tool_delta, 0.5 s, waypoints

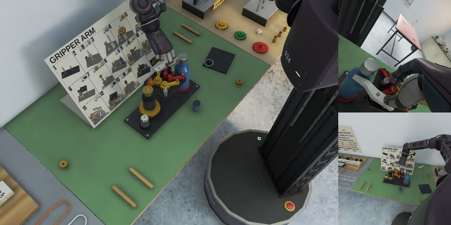R -13 837 735, 4 100 -7, 60 -8 -80, 26, tips 11 20 105, 20 57 105, 5 59 105, -8 36 47, -18 35 43. Base. Camera 1022, 0 85 53, 100 0 0

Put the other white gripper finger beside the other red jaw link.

R461561483509499545499t501501500i500501500m500500500r500498508l500498506 B500500500
